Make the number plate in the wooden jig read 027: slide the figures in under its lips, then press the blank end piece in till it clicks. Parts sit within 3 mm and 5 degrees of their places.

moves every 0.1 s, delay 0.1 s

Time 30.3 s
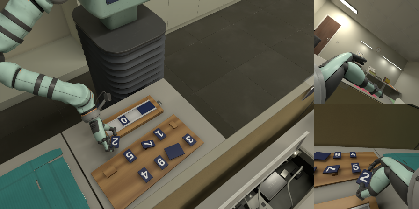C552 R462687353556583503505500400027t514513591i513567591m505538553e372619385 L575577421455497411415530542081t513510603i518411604m503411605e575549531

R497498520500481499500e497479491
R497499520500482499500e499478489
R497499520501482500500e501480490
R497499520501482500500e501482491
R497500519500482500500e503487492
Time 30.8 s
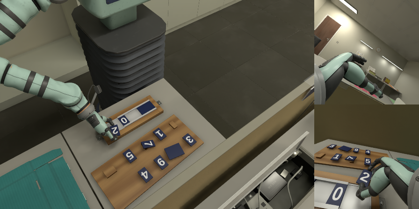C552 R461687364552583522539500408027t514513591i513567591m505538553e370609381 L575577421455497411415530543081t513510603i518411604m503411605e575549531

R497503517500484500500e503492494
R498505514500488500500e503497496
R499508512500492500500
R499507508501496500500
R499502504t499505499m500500499
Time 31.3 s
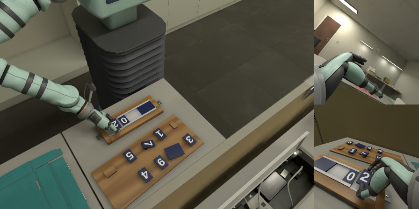C552 R460691372546583533559500419027t514513591i513567591m505538553e371606378 L575577421455497411415530543081t513510603i518411604m503411605e575549531

hold
hold
R500502501500499500500
R500505501500498500500
R500505501
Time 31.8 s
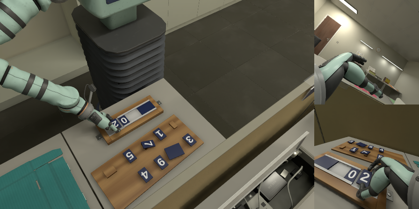C552 R460692373545582534560500420027t513513591i513567591m505538552e371607379 L575577421455497411415530542081t513510603i518411604m503411605e575549531

R500504501
R499503501
R499502501
R499501502
R499501503
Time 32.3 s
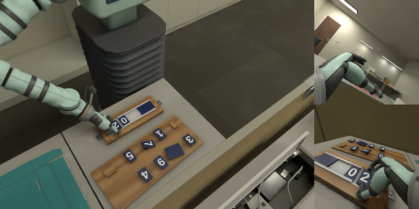C552 R460694373545582534561500421027t513512591i514567591m505538552e371610380 L575577422455497411415530542081t513510603i518411604m503411605e575549531

R499500503
R499500503
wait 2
Rt500504499i501495499
R500499502t500501500i500498500
R501499501t500499500i500501500
